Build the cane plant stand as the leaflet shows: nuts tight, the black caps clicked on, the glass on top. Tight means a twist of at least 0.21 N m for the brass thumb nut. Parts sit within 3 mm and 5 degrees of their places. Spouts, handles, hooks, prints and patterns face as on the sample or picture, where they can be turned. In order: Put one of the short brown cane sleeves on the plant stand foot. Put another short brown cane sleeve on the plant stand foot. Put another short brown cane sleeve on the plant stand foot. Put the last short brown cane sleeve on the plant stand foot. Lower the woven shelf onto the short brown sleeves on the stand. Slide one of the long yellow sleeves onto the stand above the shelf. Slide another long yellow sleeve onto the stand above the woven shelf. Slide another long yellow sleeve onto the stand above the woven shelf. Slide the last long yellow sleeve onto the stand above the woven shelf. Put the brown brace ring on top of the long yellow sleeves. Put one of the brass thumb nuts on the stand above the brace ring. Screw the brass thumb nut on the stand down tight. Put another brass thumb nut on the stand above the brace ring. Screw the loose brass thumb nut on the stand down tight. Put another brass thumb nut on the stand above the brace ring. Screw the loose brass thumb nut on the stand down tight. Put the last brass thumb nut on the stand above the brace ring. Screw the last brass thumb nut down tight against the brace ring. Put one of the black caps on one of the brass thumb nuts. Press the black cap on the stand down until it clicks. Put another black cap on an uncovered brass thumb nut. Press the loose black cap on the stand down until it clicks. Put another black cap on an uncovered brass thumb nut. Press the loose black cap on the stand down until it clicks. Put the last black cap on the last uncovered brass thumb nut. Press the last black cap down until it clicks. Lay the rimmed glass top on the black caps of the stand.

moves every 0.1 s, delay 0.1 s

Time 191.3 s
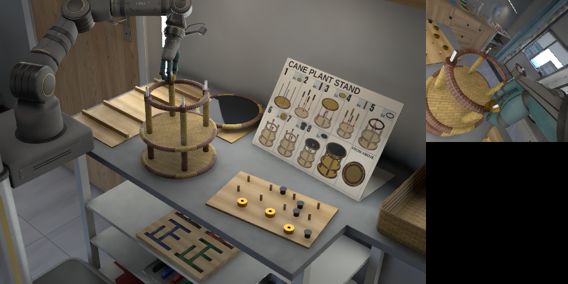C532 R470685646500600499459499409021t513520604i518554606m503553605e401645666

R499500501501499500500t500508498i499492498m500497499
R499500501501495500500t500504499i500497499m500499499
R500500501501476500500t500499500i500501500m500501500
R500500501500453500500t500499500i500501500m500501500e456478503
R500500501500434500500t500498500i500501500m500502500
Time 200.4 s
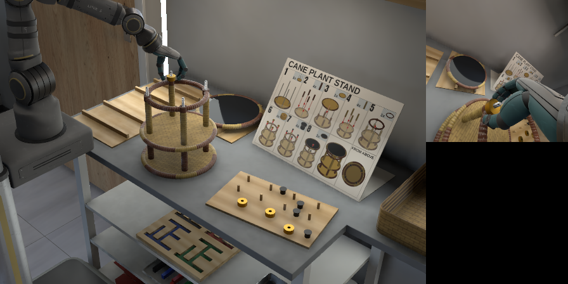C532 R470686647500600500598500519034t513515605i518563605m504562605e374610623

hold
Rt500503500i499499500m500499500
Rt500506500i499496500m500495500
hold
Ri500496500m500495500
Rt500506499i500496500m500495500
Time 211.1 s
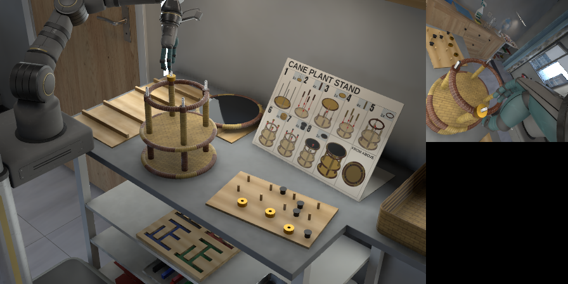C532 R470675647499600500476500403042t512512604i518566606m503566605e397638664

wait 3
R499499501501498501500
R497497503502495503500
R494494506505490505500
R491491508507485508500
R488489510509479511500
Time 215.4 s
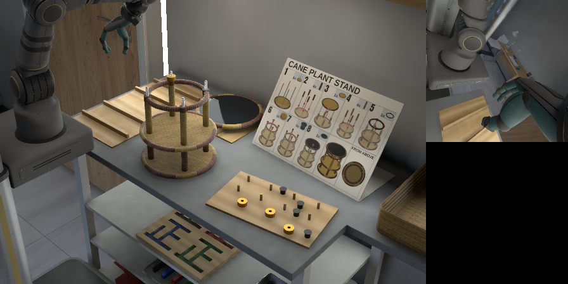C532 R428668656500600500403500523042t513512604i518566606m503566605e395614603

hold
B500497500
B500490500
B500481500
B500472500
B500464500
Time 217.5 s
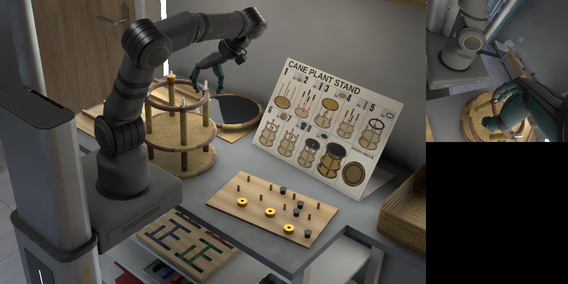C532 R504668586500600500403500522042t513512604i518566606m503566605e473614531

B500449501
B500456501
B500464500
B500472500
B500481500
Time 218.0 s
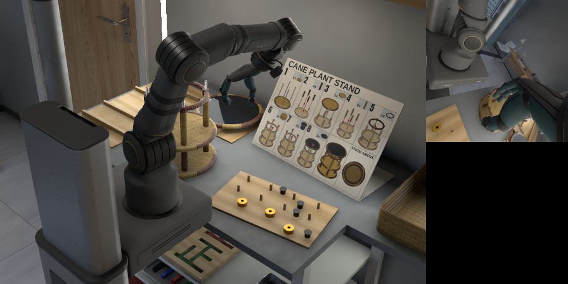C532 R520668571500600500402500522042t513512604i518566606m503566605e488614517

B500490500
hold
hold
hold
hold
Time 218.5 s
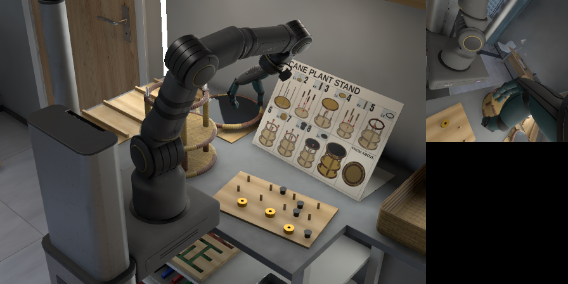C532 R523668568500600500402500522042t513512604i518566606m503566605e490614515

R501502500
R501512500
R501527500
R502548499
R502567498
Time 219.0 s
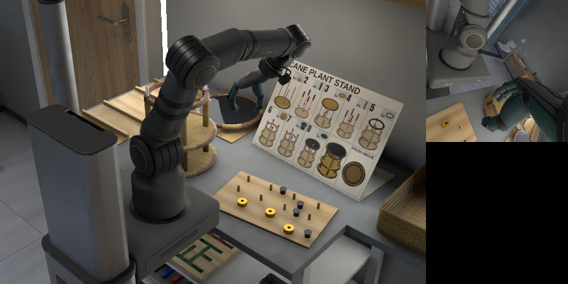C532 R523672568500600500402500522042t513512604i518566606m503566605e491615515

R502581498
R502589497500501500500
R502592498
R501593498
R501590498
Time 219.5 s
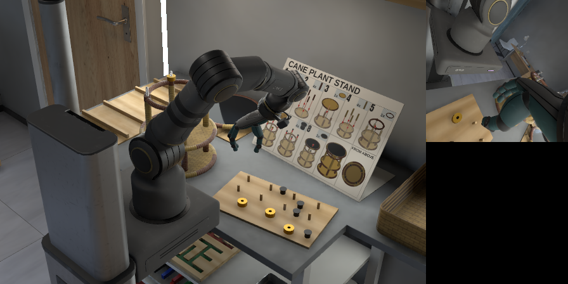C532 R524706567499600500403499523042t513512604i518566606m503566605e506623512

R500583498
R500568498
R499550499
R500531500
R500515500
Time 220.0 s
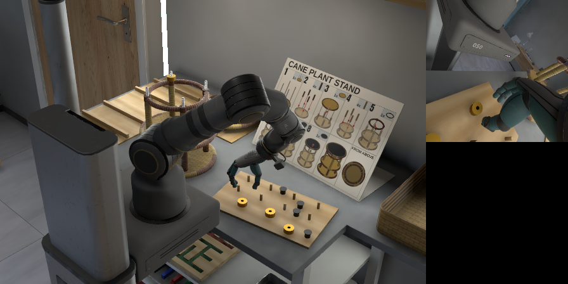C532 R524732567499600500403499523042t513512604i518566606m503566605e519635513

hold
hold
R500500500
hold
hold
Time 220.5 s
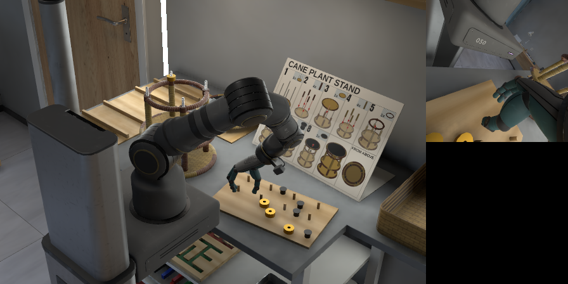C532 R524733567500600500403500523042t513512604i518566606m503566605e519636513

hold
hold
R500499501
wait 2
R511495500500496500500
R524492500500491500500
R539492499500485500500
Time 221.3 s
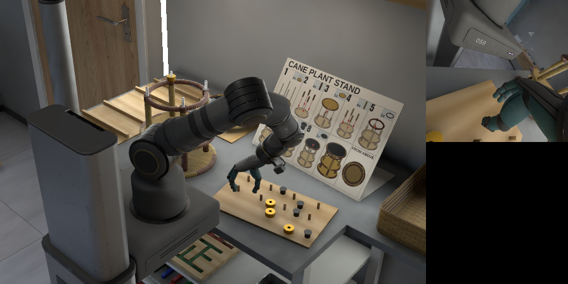C532 R525732567500600500402500522042t513512604i518566606m503566605e519636513

R547497499500481500500
R544503499500481500500
R536507499500484500500
R522507499
hold
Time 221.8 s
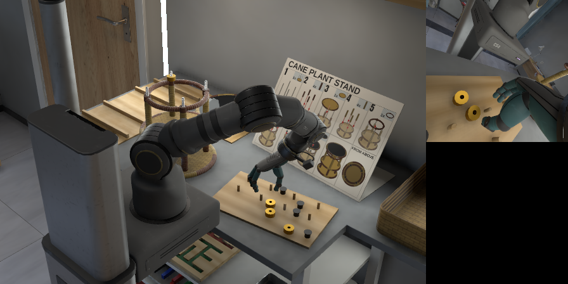C532 R540732566499600500400499500042t513512604i518566606m503566605e525643518

R504502500500498499500
hold
R501500500
hold
R501501500
R501506496
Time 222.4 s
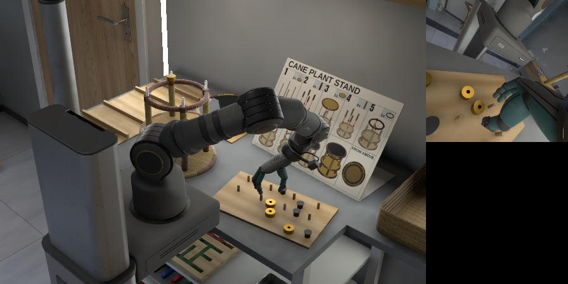C532 R542733566500600500400500497042t513512604i518566606m503566605e526644519

R501512492
R501517490
R501519491
R500518494
R500517496
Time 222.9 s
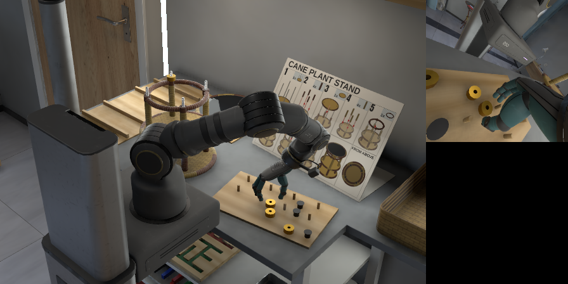C532 R542738564500600500400500497042t513512604i518566606m503566605e527646518

hold
R500507500
hold
hold
hold
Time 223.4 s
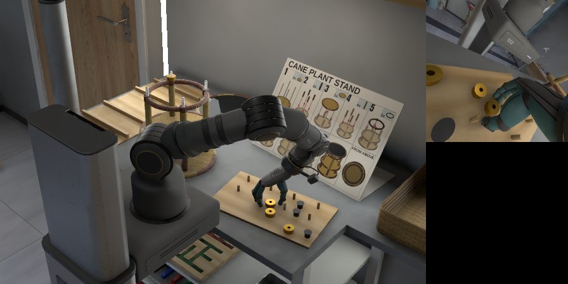C532 R542742563500600500400500497042t513512604i518566606m503566605e528649518

hold
Rt500505500i499495500m500495500
hold
Rt500505500i500494500m500495500
Rt500504500i500494500m500495500
Rt500504500i500494500m500495500
Ri500494500m500495500
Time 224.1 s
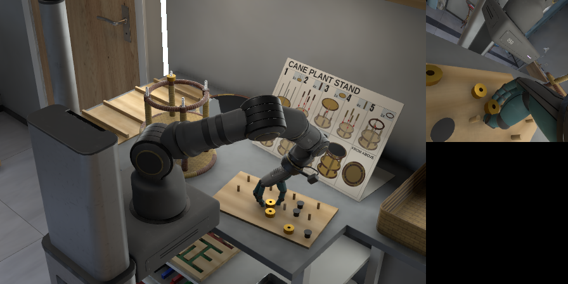C532 R542742563500600500400500497027t513518604i518558606m503559605e528649518

Rt500504500i500494500m500495500
Rt500499500i500498500m500495500
Rm500495500
Rm500494500
Rt500505500i500495499m500500499
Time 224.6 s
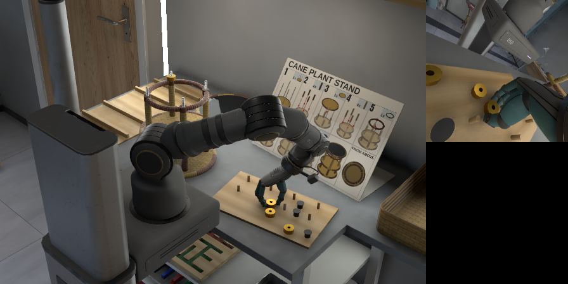C532 R542742563500600500400500497024t513517604i518556606m503552606e528649518

Rt500508499i500494499
R501495500m500501499
R500486500t501508499i500495499m500498500
R500475500t501507499
R499465501500499500500i499494498
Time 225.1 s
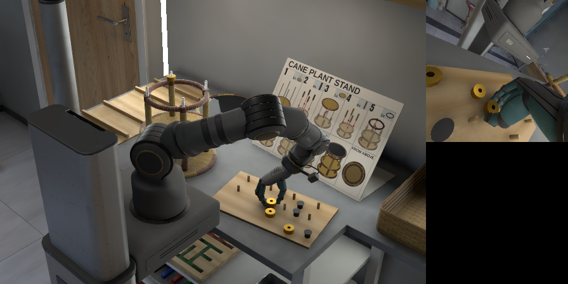C532 R542740563500600500400500497022t512519605i518554606m503553605e528648518

R498453502500497500500m500498499
R494440504500495500500
R489429507500493501500
R482422512500492501500
R473421517499491501500e469463504
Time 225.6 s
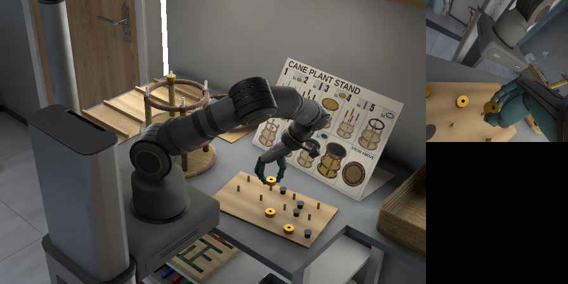C532 R540720564501600500400501492022t512519605i517554606m503553605e522638517

R465423522499491500500
R457427527499491500500
R450433531500492501500
R444440536500491501500
R440447539500491501500
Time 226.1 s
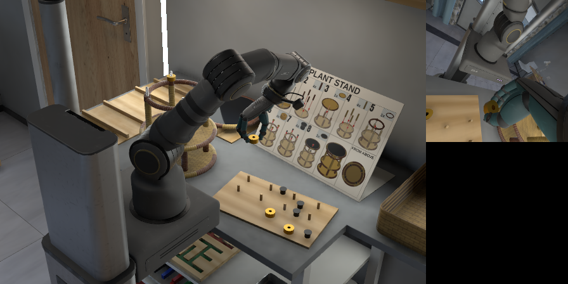C532 R524690575501600500402501480022t512519605i517554606m503553605e507622521

R436454542500491501500
R432461543500491501500
R430467545500492501500
R428473546500492501500
R427478547500492501500
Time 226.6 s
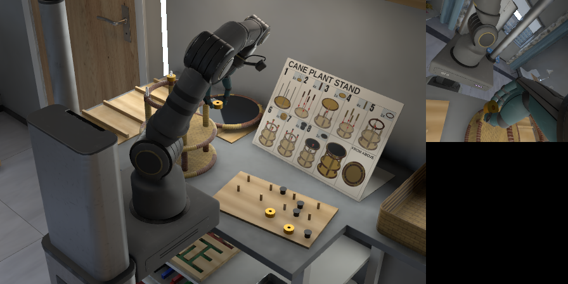C532 R502676589501600500405500470022t512519605i517554606m503553605e499617527

R426483547500491501500
R426488548501491501500
R425494548501491501500
R428502547501492500500
R432511544500493500500
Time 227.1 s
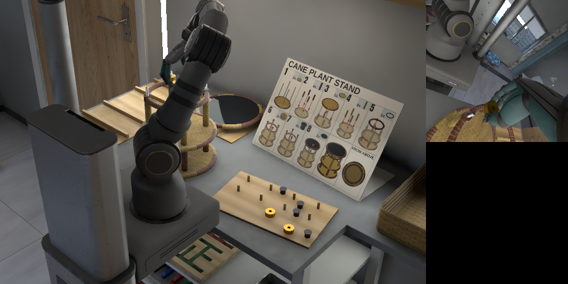C532 R474670607500600500409500459022t512519605i517554606m503553605e498618541

R443517537500494500500
R456518528500495501500
R472515519
R486510510
R494505504501499500500
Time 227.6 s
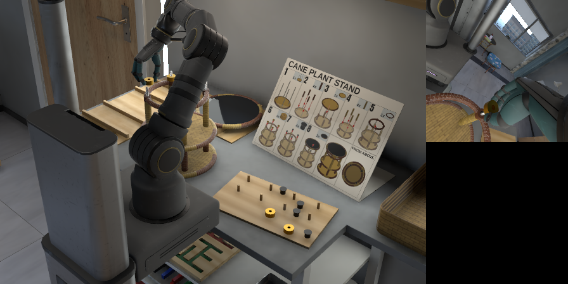C532 R455676620500600499412500452022t512519605i517554606m503553605e497626560

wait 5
R502499500
R502499499
hold
R502499499
hold
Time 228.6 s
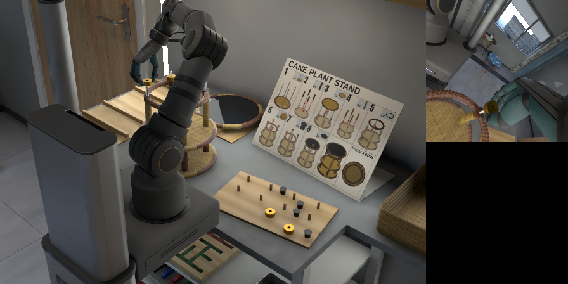C532 R454676620500600500412500452022t512519605i517554606m503553605e497626560

hold
R500502499501500500500
R499504498502500500500
R499506497
R500507498
R500507499
R501507499
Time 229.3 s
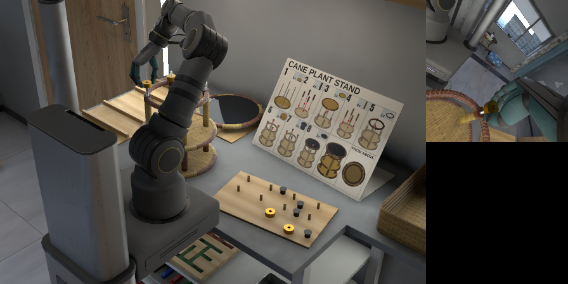C532 R454678620500600502412501452022t512519605i517554606m503553605e497625559

hold
R501503499
hold
hold
hold
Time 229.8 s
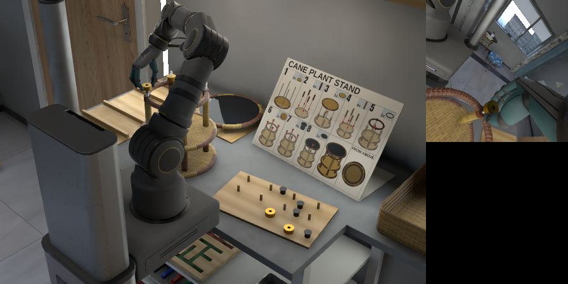C532 R454680620500600502412501452022t512519605i517554606m503553605e497626559

R501504500
R500508500
R500512500499500501500
R500513500499504501500
R500509500499523501500
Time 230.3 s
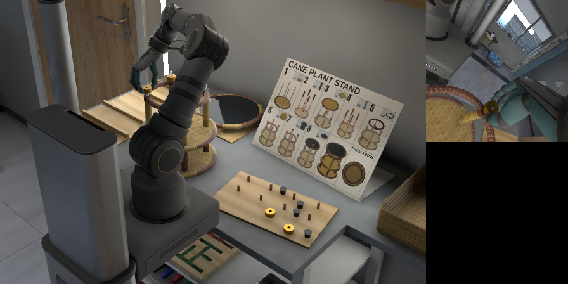C532 R454683620500600501412500452022t512519605i517554606m503553605e498626560

R501505500499546500500
R501501500500565500500i500495499m501500500
R501499499500573500500
R501500500500564500500
R502501500500550500500
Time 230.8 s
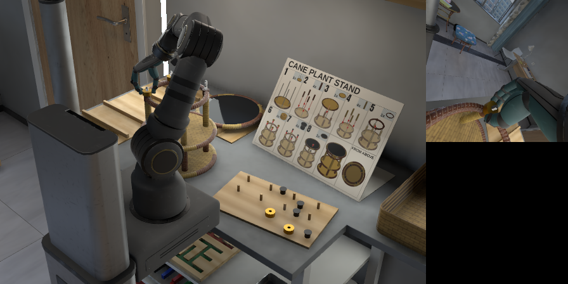C532 R454684620500600501402500521022t510518605i518553606m504554606e490615542

R502502500499538500500e449483471
R502502500499531500500t504508499i500496499m499498500e467490477
R502502499499529500500
R502502499499530500500
R502501499500539500500
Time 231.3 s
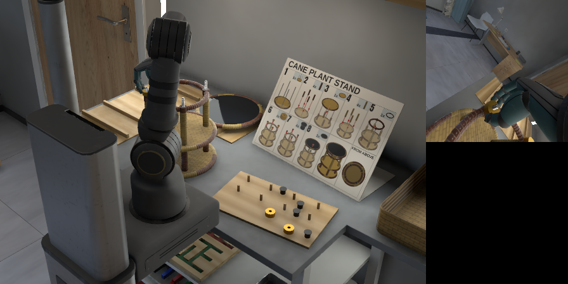C532 R454685620501600499421501562022t511520605i518554606m503554606e479611533

R501500499501550500500
R501499499502555500500
R501499499502553500500
R500499499501549500500t503505499i499493498m501496498
R500500499501547500500
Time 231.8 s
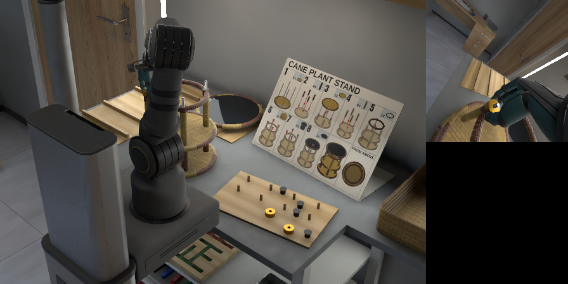C532 R454685620501600499469501595022t512521605i518556606m503555607e480611525

R500499499501551500500
R501499499501557500500
R502499499501564499500t503504499m500495499
R503499499501572498500t502504499
R503499498501577498500
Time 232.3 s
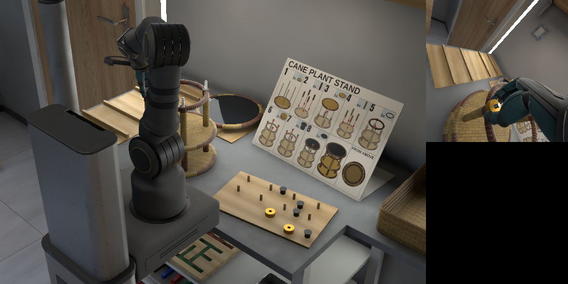C532 R454685620499600498546502589021t515522604i518556606m503556606e475610529

R502499498501580498500t499504499m500495498e428507535
R502498497501581498500e412517533
R500496497501581497500
R499493498502583497500
R498494498502581498500t499507499m500500501e436542546
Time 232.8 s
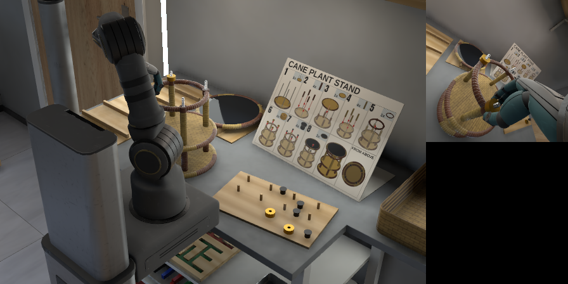C532 R455686620499600498599501516022t514519604i518554606m503552605e453613540

R498497499501565499500e461536543
R498498500500542500500
hold
hold
hold
